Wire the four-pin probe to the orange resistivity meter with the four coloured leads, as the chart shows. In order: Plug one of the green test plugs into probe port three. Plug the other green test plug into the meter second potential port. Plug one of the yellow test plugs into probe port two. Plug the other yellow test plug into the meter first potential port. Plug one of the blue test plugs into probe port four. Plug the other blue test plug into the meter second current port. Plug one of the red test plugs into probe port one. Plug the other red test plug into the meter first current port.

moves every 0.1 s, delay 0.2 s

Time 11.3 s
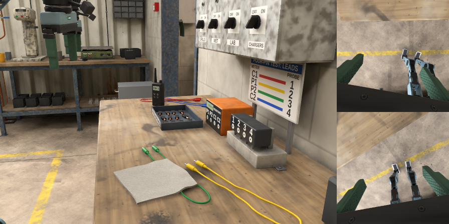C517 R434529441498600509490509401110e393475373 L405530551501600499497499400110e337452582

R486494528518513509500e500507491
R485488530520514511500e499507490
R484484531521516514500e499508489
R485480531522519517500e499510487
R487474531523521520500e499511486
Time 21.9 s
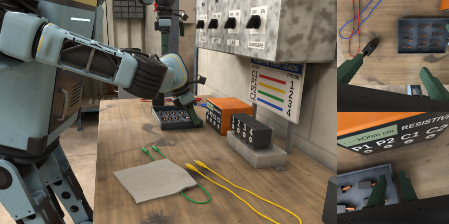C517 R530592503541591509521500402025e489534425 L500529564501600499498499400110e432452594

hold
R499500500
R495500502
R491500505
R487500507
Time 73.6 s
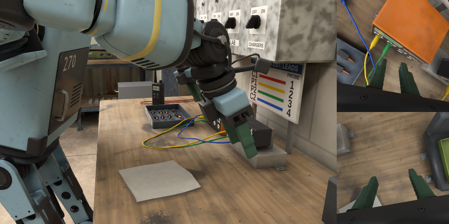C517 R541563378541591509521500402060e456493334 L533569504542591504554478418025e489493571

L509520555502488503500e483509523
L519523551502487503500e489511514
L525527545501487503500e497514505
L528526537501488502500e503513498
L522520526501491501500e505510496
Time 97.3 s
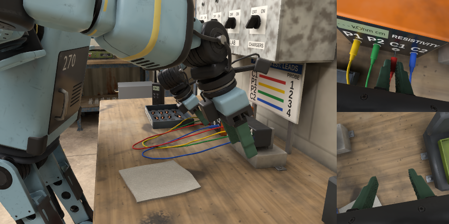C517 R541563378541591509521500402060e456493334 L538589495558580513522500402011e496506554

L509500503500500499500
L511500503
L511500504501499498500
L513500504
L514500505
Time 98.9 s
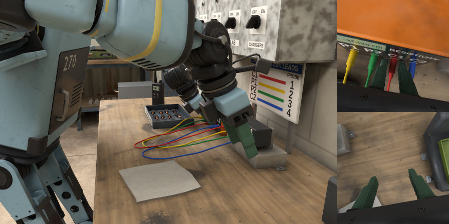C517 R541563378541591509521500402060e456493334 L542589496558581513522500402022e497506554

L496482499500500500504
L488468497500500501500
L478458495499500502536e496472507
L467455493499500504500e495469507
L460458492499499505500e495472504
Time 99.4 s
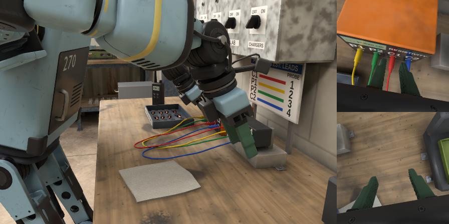C517 R541563378541591509521500402060e456493333 L539579495557581513522500402033e496501556

L457463492499499506500e496475502
L459465492499500505500
L469475494500500504500
L480483496500500503500
L491493498
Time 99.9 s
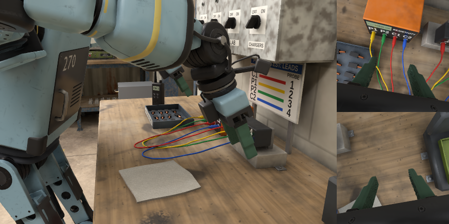C517 R541563378541591509521500402060e456493333 L518558491551586511522500402060e493487558

hold
L500500500
hold
hold
hold
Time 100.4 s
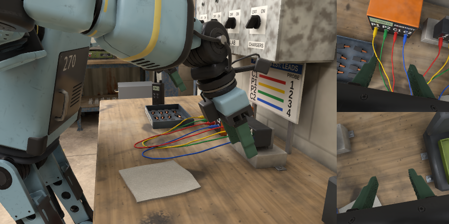C517 R541563378541591509521500402060e456493333 L514555490549587511522500402060e493484558

hold
hold
hold
hold
hold
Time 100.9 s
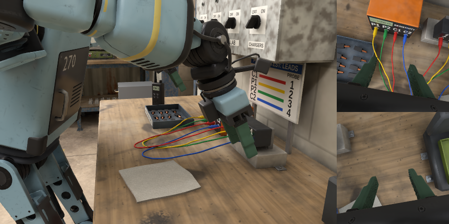C517 R541563378541591509521500402060e456493333 L514555490549587511522500402060e493484558

done
